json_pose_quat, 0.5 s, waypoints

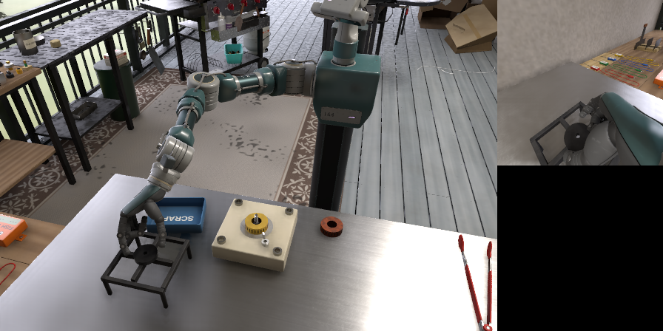R 804 -327 103, 56 35 -75, 53 -84 1, 41, tips 15 8 124, 15 85 125, 7 43 74, -10 40 66, -22 40 59. Base. Camera 1265 81 736, -76 -25 -60, -29 96 -3
{"arm": {"position": [0.804, -0.327, 0.103], "rotation": [0.094, -0.898, -0.262, -0.342], "gripper": 0.041, "thumb": [0.015, 0.008, 0.124], "index": [0.015, 0.085, 0.125], "middle": [0.007, 0.043, 0.074], "ring": [-0.010, 0.040, 0.066], "little": [-0.022, 0.040, 0.059]}, "base": [0.000, 0.000, 0.000]}

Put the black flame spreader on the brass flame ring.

{"arm": {"position": [0.805, -0.326, 0.084], "middle": [0.007, 0.043, 0.073], "little": [-0.021, 0.040, 0.059]}, "base": [0.001, 0.000, 0.000]}
